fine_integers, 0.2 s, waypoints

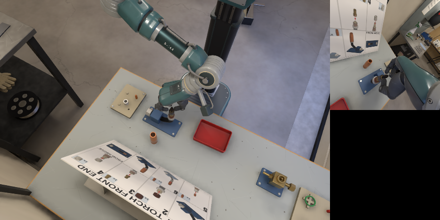R 510 29 153, 0 1 -100, 55 -84 0, 7, tips 18 31 106, 18 63 108, 7 44 74, -10 40 66, -22 39 60. Camera 801 180 863, -36 -21 -91, -50 86 -1
50954,2946,15305,-30044,-8994,-17,748,1777,3066,10608,1784,6255,10782,667,4374,7426,-989,3971,6583,-2153,3875,5986

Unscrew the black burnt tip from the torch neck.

50968,2983,15275,-30018,-9070,4,72,1774,3529,10604,1891,5754,10782,664,4388,7363,-992,3978,6588,-2131,3867,5986
